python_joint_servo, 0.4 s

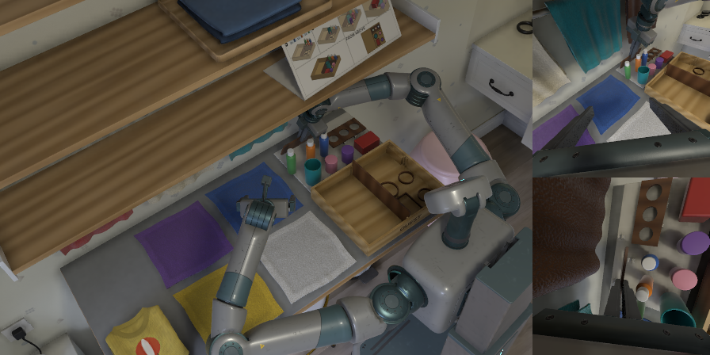R joints 110 20 -97 85 -92 84 -19, 737 -79 104, 37 -4 -93, -92 11 -37, 5. L joints 106 69 -67 126 -77 72 -161, 532 244 230, 51 -50 -70, -70 -71 0, 128. Torso joints 549. Base. Camera -301 830 1588, 52 -36 -78, -65 -75 -8
right.servo_j([1.922, 0.354, -1.699, 1.478, -1.601, 1.463, -0.336])
right.gripper.move(0.005)
left.servo_j([1.842, 1.202, -1.166, 2.195, -1.337, 1.264, -2.807])
left.gripper.move(0.128)
torso.move(0.549)
base.move(0.000, 0.000, 0.000)

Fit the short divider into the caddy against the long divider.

right.servo_j([1.971, 0.397, -1.735, 1.679, -1.791, 1.408, -0.152])
right.gripper.move(0.000)
left.servo_j([1.840, 1.202, -1.167, 2.196, -1.339, 1.262, -2.807])
